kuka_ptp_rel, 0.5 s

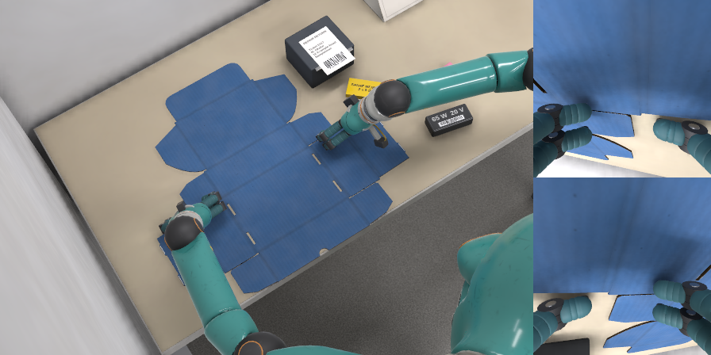R joints 61 52 -50 99 -136 67 153, 596 -188 809, 52 11 -85, 5 99 16, 52, tips 0 -35 132, 12 34 133, -12 34 133. L joints 77 40 -58 53 -93 46 83, 719 152 810, 45 -42 -79, 49 85 -17, 52, tips 0 35 131, 12 -34 133, -12 -34 133. Torso joints 450. Base. Camera 32 544 2315, 36 -32 -88, -77 -63 -9

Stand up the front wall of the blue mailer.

R: PTP_REL {A1 -4.41, A2 2.84, A3 -0.42, A4 12.13, A5 -4.26, A6 4.10, A7 7.57}
R: GRIP(53.6)
R: SET_thumb({thumb_x 0.0, thumb_y -1.1, thumb_z 0.9})
L: PTP_REL {A1 -5.07, A2 9.60, A3 -2.70, A4 21.79, A5 -8.82, A6 -2.53, A7 16.76}
L: GRIP(52.1)
L: SET_thumb({thumb_x 0.0, thumb_y 1.1, thumb_z 0.8})
SET_torso({t1 0.8})
